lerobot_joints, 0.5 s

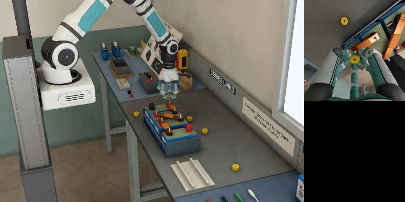R joints -17 42 105 0 33 -162, 559 150 993, 0 0 -100, -100 3 0, 22, tips 0 -18 147, 17 -5 146, 12 16 147, -11 15 147, -17 -6 146. Torso joints 862. Base. Camera -43 -1555 1858, 26 86 -44, 95 -30 -3
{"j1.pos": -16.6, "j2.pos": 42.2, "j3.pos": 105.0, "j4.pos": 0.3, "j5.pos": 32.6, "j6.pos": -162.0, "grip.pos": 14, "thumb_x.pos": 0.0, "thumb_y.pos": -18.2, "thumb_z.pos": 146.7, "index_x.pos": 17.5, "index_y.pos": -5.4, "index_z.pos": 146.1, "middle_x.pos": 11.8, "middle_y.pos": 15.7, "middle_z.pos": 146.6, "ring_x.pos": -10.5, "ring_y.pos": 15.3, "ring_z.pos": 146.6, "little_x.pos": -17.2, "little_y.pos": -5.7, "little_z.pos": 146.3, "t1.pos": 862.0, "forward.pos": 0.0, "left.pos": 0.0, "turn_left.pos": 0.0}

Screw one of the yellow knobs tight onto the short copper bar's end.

{"j1.pos": -16.5, "j2.pos": 42.4, "j3.pos": 105.0, "j4.pos": 0.1, "j5.pos": 32.5, "j6.pos": -161.9, "grip.pos": 4, "thumb_x.pos": 0.0, "thumb_y.pos": -4.2, "thumb_z.pos": 138.7, "index_x.pos": 1.5, "index_y.pos": -1.4, "index_z.pos": 137.1, "middle_x.pos": 0.8, "middle_y.pos": -1.3, "middle_z.pos": 135.6, "ring_x.pos": 1.0, "ring_y.pos": -0.7, "ring_z.pos": 135.7, "little_x.pos": -0.5, "little_y.pos": 1.0, "little_z.pos": 136.3, "t1.pos": 862.0, "forward.pos": 0.0, "left.pos": 0.0, "turn_left.pos": 0.0}
